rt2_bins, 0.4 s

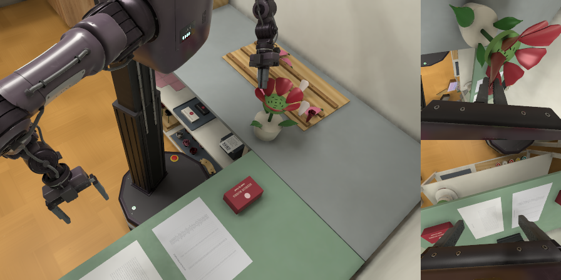R 70 -450 962, 42 0 -91, 42 89 19, 110. L 288 277 990, 38 -62 -68, 81 -13 57, 8. Base. Camera 507 -614 1822, -25 54 -81, 86 51 8

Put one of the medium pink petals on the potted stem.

0 128 128 128 128 128 128 0 128 128 128 128 128 128 184 128 128 128
